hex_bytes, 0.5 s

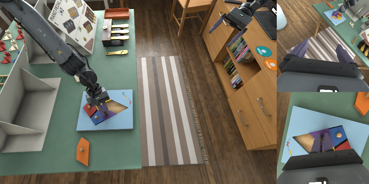R -182 677 270, 21 88 -42, -89 0 -46, 12. L 377 467 557, -66 58 -49, -68 -16 72, 94. Camera 1494, -2 87 49, 100 2 0

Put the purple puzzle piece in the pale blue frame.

800801800800800800A7C801800801800800800000
